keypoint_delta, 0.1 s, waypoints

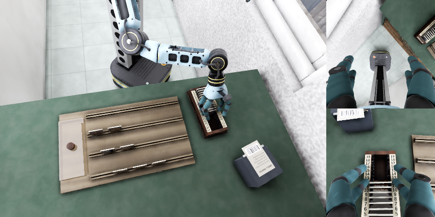R 273 689 284, 17 82 -55, -96 0 -29, 56, tips 19 -37 131, 19 36 131, -19 36 131, -19 -36 131. L 362 424 679, 0 100 0, -54 0 -84, 112, tips 19 66 131, 19 -66 131, -19 -66 131, -19 66 131. Base. Camera 759, 9 92 39, 100 -10 0

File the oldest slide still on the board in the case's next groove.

R496480500497500498505500501t500501500i500499500m500499500r500500500 L500500500499499500499500500 B500500500
